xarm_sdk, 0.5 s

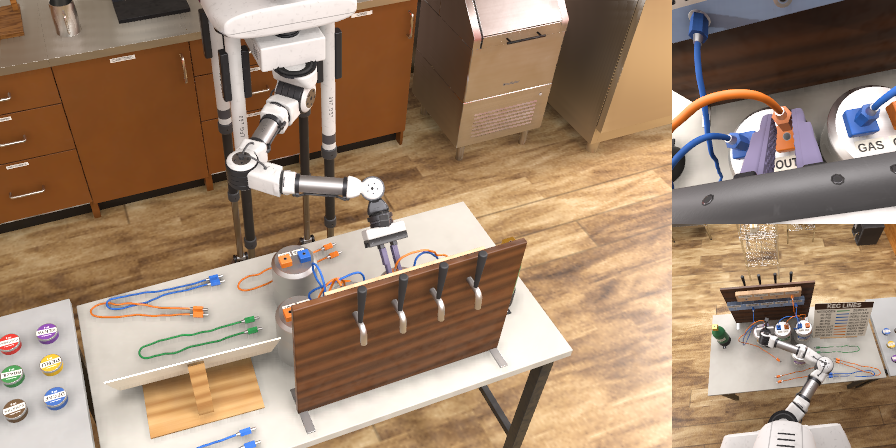R 865 63 983, 74 0 -67, 1 -100 2, 17. Base. Camera 2011 -556 2450, -66 26 -71, 36 93 1
arm.set_servo_cartesian([865.1, 63.4, 982.9, 178.7, -47.6, 1.8])
arm.set_gripper_position(135)
base.move(0.0, 0.0, 0.0)

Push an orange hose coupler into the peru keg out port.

arm.set_servo_cartesian([863.3, 64.6, 982.9, 178.7, -47.5, 1.8])
arm.set_gripper_position(4)
base.move(0.2, 0.0, 0.0)
